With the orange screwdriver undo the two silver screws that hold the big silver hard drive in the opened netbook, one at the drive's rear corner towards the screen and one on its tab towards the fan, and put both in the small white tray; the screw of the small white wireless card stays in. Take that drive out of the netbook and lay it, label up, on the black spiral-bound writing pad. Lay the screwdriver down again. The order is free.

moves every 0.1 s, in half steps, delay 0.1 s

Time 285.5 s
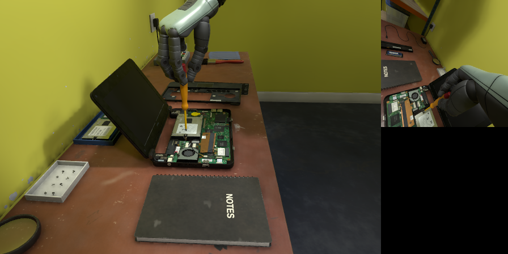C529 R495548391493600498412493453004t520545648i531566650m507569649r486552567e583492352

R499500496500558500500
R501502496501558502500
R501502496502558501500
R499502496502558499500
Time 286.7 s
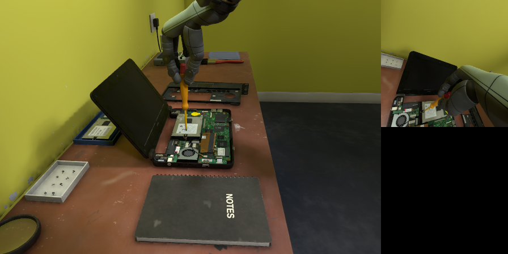C529 R495548390496600506427493568004t520545648i531566650m507569649r486552567e600497332

R498500499502554499500
R496500499502556499500
R496500499500558500500
R496500499499558498500
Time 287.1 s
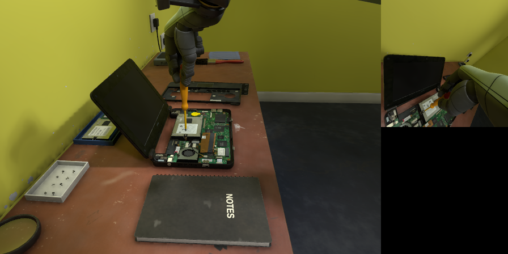C529 R494548390498600508462492592004t520545648i531566650m507569649r486552567e595496333

R496500501499558498500t500517494i498491497m500492497
R496500501499560498500
R496500499498560499500
R496500499498558499500
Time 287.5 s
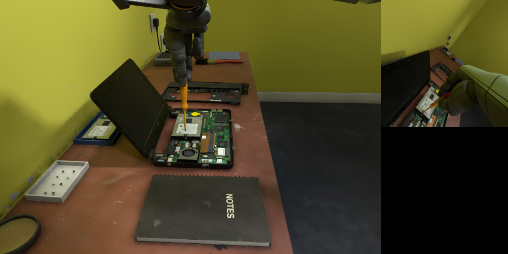C529 R494548390501600507506492600004t520545648i531566650m507569650r486552567e581494335

R498500501499558498500
R499500502499558498500
R497500503498558499500
R497500503498560499500
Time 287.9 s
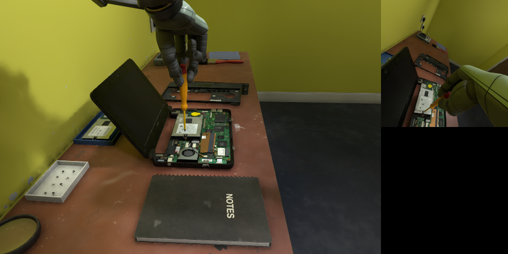C529 R493548390504600506548493587004t520545648i531566650m508569650r486552567e566488338

R498500501498560499500
R499498502498558499500
R499498504498558499500
R499498502498558499500
